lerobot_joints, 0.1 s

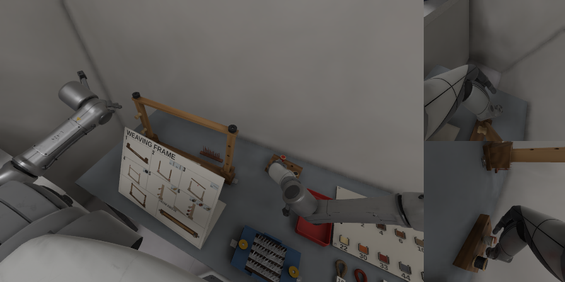R joints 69 30 -121 89 -25 -54 68, 655 -28 58, 79 -25 -57, 30 95 0, 22, tips 14 24 134, 16 77 135, 7 47 80, -11 44 72. L joints -13 58 15 111 33 -77 152, 496 698 233, 82 -4 -57, 37 -73 57, 18, tips 15 -27 134, 16 -75 135, 6 -46 79, -11 -44 71. Torso joints 797. Base. Head 27 48. Camera 125 39 735, 59 31 -75, 46 -89 0
{"right_j1.pos": 69.0, "right_j2.pos": 29.7, "right_j3.pos": -121.3, "right_j4.pos": 89.0, "right_j5.pos": -24.9, "right_j6.pos": -53.9, "right_j7.pos": 67.8, "right_grip.pos": 21, "right_thumb_x.pos": 14.2, "right_thumb_y.pos": 24.0, "right_thumb_z.pos": 133.8, "right_index_x.pos": 16.2, "right_index_y.pos": 77.1, "right_index_z.pos": 135.4, "right_middle_x.pos": 6.5, "right_middle_y.pos": 47.0, "right_middle_z.pos": 80.0, "right_ring_x.pos": -10.7, "right_ring_y.pos": 43.5, "right_ring_z.pos": 71.5, "left_j1.pos": -13.4, "left_j2.pos": 57.7, "left_j3.pos": 14.7, "left_j4.pos": 111.2, "left_j5.pos": 32.8, "left_j6.pos": -76.5, "left_j7.pos": 151.6, "left_grip.pos": 17, "left_thumb_x.pos": 14.7, "left_thumb_y.pos": -26.8, "left_thumb_z.pos": 133.8, "left_index_x.pos": 16.5, "left_index_y.pos": -75.2, "left_index_z.pos": 135.1, "left_middle_x.pos": 6.4, "left_middle_y.pos": -46.4, "left_middle_z.pos": 79.5, "left_ring_x.pos": -11.2, "left_ring_y.pos": -43.5, "left_ring_z.pos": 70.8, "t1.pos": 796.6, "forward.pos": 0.0, "left.pos": 0.0, "turn_left.pos": 0.0, "pan.pos": 27.4, "tilt.pos": 48.0}

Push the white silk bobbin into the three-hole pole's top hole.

{"right_j1.pos": 68.4, "right_j2.pos": 29.3, "right_j3.pos": -121.1, "right_j4.pos": 86.0, "right_j5.pos": -26.0, "right_j6.pos": -51.6, "right_j7.pos": 69.1, "right_grip.pos": 21, "right_thumb_x.pos": 14.1, "right_thumb_y.pos": 24.3, "right_thumb_z.pos": 134.2, "right_index_x.pos": 16.8, "right_index_y.pos": 77.1, "right_index_z.pos": 135.4, "right_middle_x.pos": 6.4, "right_middle_y.pos": 47.0, "right_middle_z.pos": 79.4, "right_ring_x.pos": -10.6, "right_ring_y.pos": 43.5, "right_ring_z.pos": 70.9, "left_j1.pos": -13.7, "left_j2.pos": 58.1, "left_j3.pos": 14.5, "left_j4.pos": 111.2, "left_j5.pos": 32.9, "left_j6.pos": -76.2, "left_j7.pos": 152.0, "left_grip.pos": 17, "left_thumb_x.pos": 15.2, "left_thumb_y.pos": -26.8, "left_thumb_z.pos": 133.9, "left_index_x.pos": 16.0, "left_index_y.pos": -74.4, "left_index_z.pos": 134.9, "left_middle_x.pos": 6.3, "left_middle_y.pos": -46.5, "left_middle_z.pos": 79.3, "left_ring_x.pos": -11.2, "left_ring_y.pos": -43.7, "left_ring_z.pos": 70.8, "t1.pos": 797.0, "forward.pos": 0.0, "left.pos": 0.0, "turn_left.pos": 0.0, "pan.pos": 27.3, "tilt.pos": 48.0}
